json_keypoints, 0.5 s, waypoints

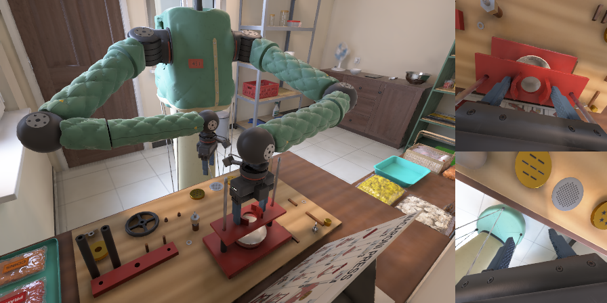R 428 -73 39, 0 1 -100, 81 -58 0, 68. L 802 -68 119, 2 1 -100, -23 97 0, 79. Base. Camera 1212 -306 571, -81 33 -49, 36 93 3
{"right": {"points": [427.7, -73.8, 159.3, 392.1, -47.5, 39.4, 463.4, -98.8, 39.2]}, "left": {"points": [799.7, -68.5, 238.7, 790.5, -19.5, 118.7, 812.9, -116.2, 118.6]}, "base": [0.0, 0.0, 0.000]}

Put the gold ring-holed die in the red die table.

{"right": {"points": [427.6, -73.9, 159.3, 392.1, -47.6, 39.4, 463.4, -98.9, 39.2]}, "left": {"points": [798.7, -67.7, 330.6, 775.2, -24.1, 210.6, 824.9, -110.1, 210.7]}}
